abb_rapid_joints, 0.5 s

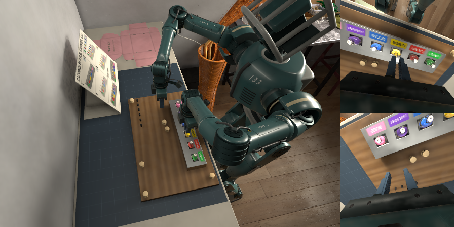R joints 107 36 -112 106 -80 75 -107, 438 -136 107, 0 0 -100, 11 99 0, 35. L joints 109 20 -113 116 -81 69 -85, 354 38 96, 1 0 -100, -8 100 0, 9. Torso joints 368. Base. Camera 551 572 914, -14 -61 -78, -98 22 0
T_ROB_R: MoveAbsJ [106.8,35.5,-112.4,106.1,-80.1,74.5,-107.0], vmax, fine, tool0;
T_ROB_R: g_MoveTo 35.2;
T_ROB_L: MoveAbsJ [108.8,20.1,-112.5,115.8,-80.5,68.7,-85.1], vmax, fine, tool0;
T_ROB_L: g_MoveTo 9.4;
Set_torso [367.7];
Set_base [0.0,0.0,0.0];

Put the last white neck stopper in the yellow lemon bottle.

T_ROB_L: MoveAbsJ [108.4,19.1,-112.3,115.9,-80.7,68.5,-84.0], vmax, fine, tool0;
T_ROB_L: g_MoveTo 7.1;
Set_base [-0.1,-0.1,0.0];
